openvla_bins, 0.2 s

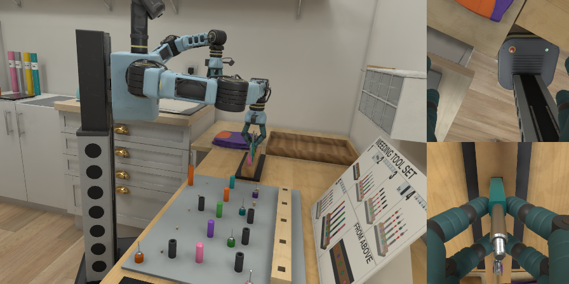R 159 2 1205, -6 95 29, -97 -13 22, 9, tips 19 -13 131, 19 12 131, -19 7 128, -19 -6 128. L 3 -268 1440, -7 95 29, 20 30 -93, 112, tips 19 66 131, 19 -66 131, -19 -66 131, -19 66 131. Base. Camera 466, 6 -95 -29

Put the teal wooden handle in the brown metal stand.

128 130 129 128 128 128 0 128 128 128 128 127 128 128 127 127 128 128 128 128 128 128 128 128 128 255 128 128 128 128 128 128 128 128 128 128 128 128 128 128 128
